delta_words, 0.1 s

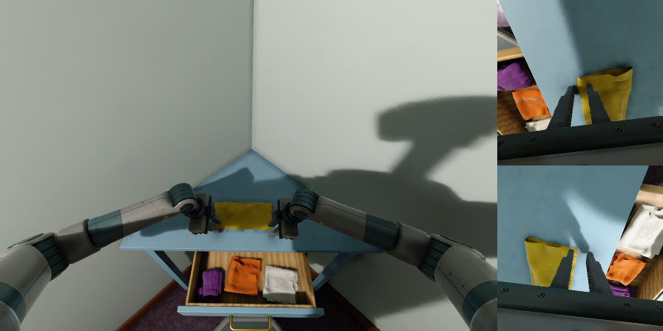R 89 770 349, -26 96 13, -2 13 -99, 26. L -122 773 365, 27 96 12, 2 -13 99, 26. Base. Head 0 49. Camera 1596, 0 75 66, 100 0 0

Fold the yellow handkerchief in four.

R up 4 near 9 tipnear 3 tipright 2 L left 2 up 4 near 10 tipnear 3 tipleft 2 B500500500
